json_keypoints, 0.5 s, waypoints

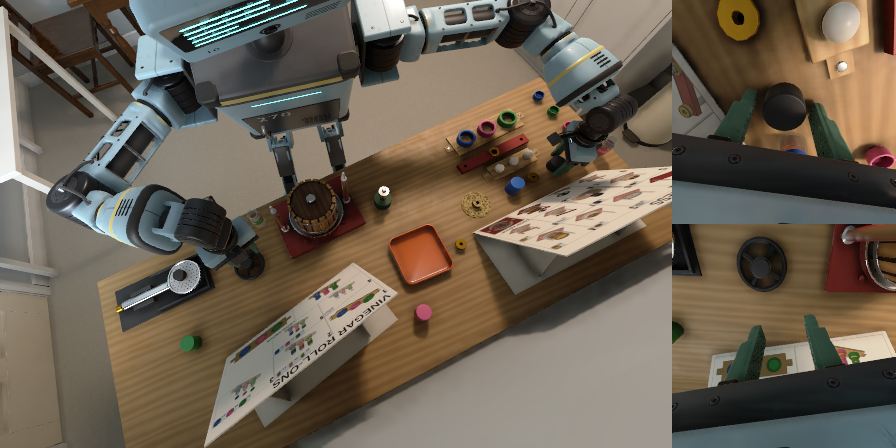R 477 -169 175, 1 0 -100, -48 88 0, 42. L 341 728 21, 0 1 -100, -94 33 0, 57. Base. Camera 706 65 851, -36 -1 -93, 19 98 -9
{"right": {"points": [476.3, -168.8, 294.7, 492.3, -196.1, 174.8, 462.1, -141.4, 174.6]}, "left": {"points": [341.3, 727.5, 141.4, 305.2, 740.8, 21.4, 377.7, 715.6, 21.4]}, "base": [0.0, 0.0, 0.000]}

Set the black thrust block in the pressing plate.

{"right": {"points": [475.3, -168.7, 294.7, 491.6, -196.1, 174.8, 461.5, -141.4, 174.5]}, "left": {"points": [341.3, 727.8, 140.8, 326.8, 733.8, 20.8, 356.1, 723.3, 20.8]}, "base": [0.0, -0.2, 0.000]}
